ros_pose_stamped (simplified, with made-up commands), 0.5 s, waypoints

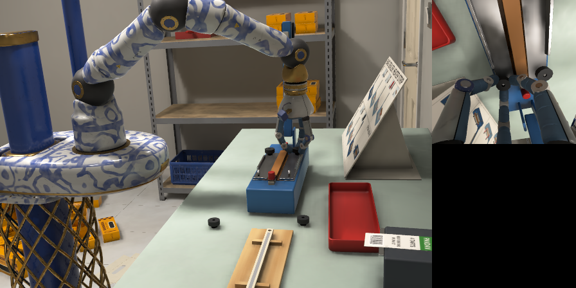R 591 80 961, -2 6 -100, -72 69 5, 20, tips 0 -19 146, 14 10 146, -16 9 147. Base. Camera 763 -1236 1367, -28 92 -28, 96 27 -7
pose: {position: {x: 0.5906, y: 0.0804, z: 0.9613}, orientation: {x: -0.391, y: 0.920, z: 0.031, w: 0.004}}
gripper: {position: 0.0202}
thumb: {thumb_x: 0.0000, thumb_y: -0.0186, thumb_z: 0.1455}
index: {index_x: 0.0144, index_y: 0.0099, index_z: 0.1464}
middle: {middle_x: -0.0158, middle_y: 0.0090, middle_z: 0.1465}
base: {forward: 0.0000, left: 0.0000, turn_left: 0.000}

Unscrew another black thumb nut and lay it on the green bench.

pose: {position: {x: 0.5910, y: 0.0801, z: 0.9656}, orientation: {x: -0.336, y: 0.941, z: 0.033, w: 0.002}}
gripper: {position: 0.0250}
thumb: {thumb_x: 0.0000, thumb_y: -0.0215, thumb_z: 0.1459}
index: {index_x: 0.0173, index_y: 0.0116, index_z: 0.1467}
middle: {middle_x: -0.0170, middle_y: 0.0103, middle_z: 0.1467}
base: {forward: 0.0001, left: 0.0002, turn_left: 0.000}
